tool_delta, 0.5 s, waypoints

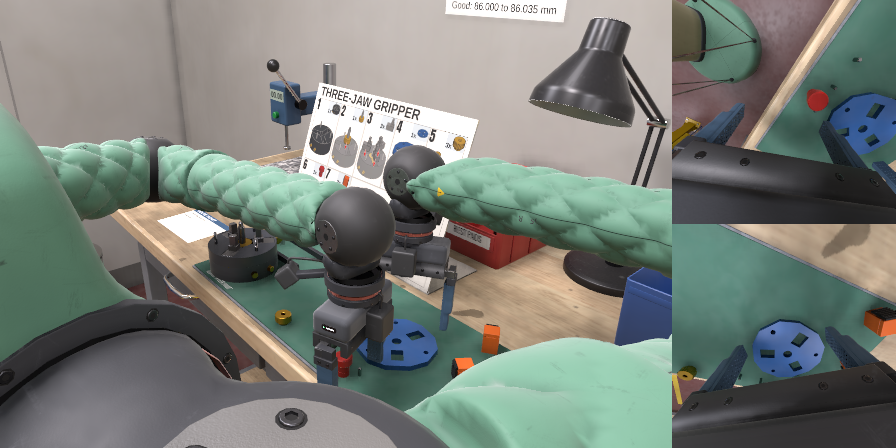R 100 467 702, -4 99 -11, 95 0 -31, 110. L 21 466 558, 0 100 0, 52 0 85, 105. Camera 508, 0 41 91, 100 0 0

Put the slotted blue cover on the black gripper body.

R501498505500500500501 L502500506500500501500
